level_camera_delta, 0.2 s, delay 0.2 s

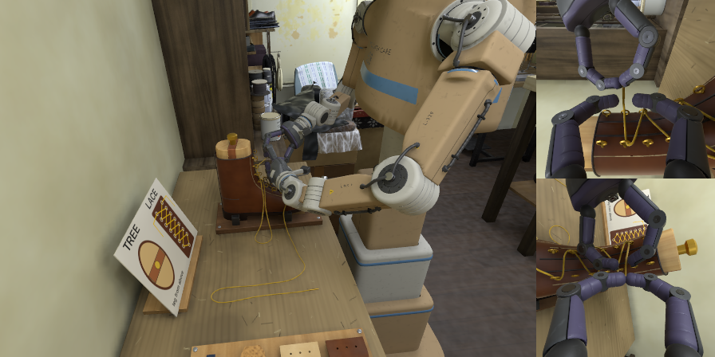R -24 434 863, -73 35 -59, -52 -84 14, 0, tips 0 -8 130, 0 7 130. L -29 437 854, -37 1 93, 5 100 1, 15, tips 0 16 130, 0 -16 131. Base. Camera 642, -2 51 86, 100 5 0

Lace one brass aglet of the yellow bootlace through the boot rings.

R500500500500500500500t500506496i500489493 L502497500500500500499t500501500i500499500 B500500500
